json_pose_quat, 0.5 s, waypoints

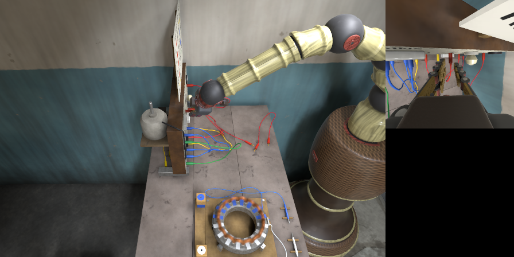R 791 -36 230, 24 -56 -79, 1 -81 58, 23. Base. Camera 764 782 984, 3 -68 -73, -100 -1 -3
{"arm": {"position": [0.791, -0.036, 0.230], "rotation": [0.304, 0.945, 0.043, 0.113], "gripper": 0.023}, "base": [0.000, 0.000, 0.000]}

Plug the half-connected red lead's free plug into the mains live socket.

{"arm": {"position": [0.708, -0.012, 0.248], "rotation": [0.186, 0.913, 0.322, 0.169]}}
